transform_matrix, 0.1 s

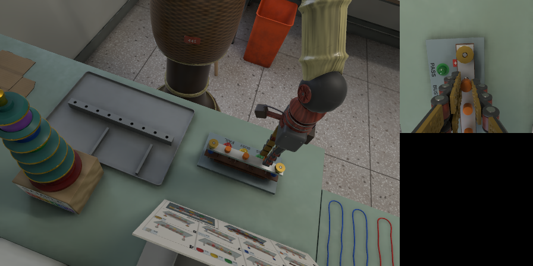R 677 249 128, 0 0 -100, 96 -26 0, 15. Base. Camera 1016 -1 743, -53 8 -84, -6 99 13
matrix: 0.264 0.965 -0.001 0.677 0.965 -0.264 -0.001 0.249 -0.001 -0.001 -1.000 0.128; gripper: 0.015
base: 0.000 0.000 0.000

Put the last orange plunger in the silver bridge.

matrix: 0.264 0.965 -0.003 0.677 0.965 -0.264 0.000 0.248 -0.001 -0.003 -1.000 0.124; gripper: 0.000
